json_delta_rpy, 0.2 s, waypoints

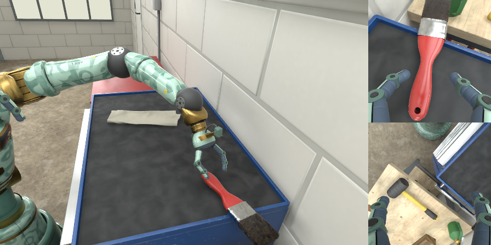R 383 -58 258, 0 0 -100, 0 100 0, 83, tips 0 -50 96, 0 49 97. L 597 243 59, 62 -32 -72, -44 -90 2, 41, tips 0 27 96, 0 -26 97. Camera 712 -141 425, -40 75 -52, 87 49 4

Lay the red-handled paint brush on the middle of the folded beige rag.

{"right": {"position": {"x": 0.1, "y": -0.2, "z": 0.0}, "rotation": {"roll": 0.1, "pitch": 0.1, "yaw": 0.0}}, "left": {"position": {"x": 10.0, "y": -1.8, "z": -1.1}, "rotation": {"roll": -0.2, "pitch": -2.8, "yaw": -4.0}, "thumb": {"thumb_x": 0.0, "thumb_y": 0.4, "thumb_z": 0.6}, "index": {"index_x": 0.0, "index_y": -0.1, "index_z": -0.1}}}
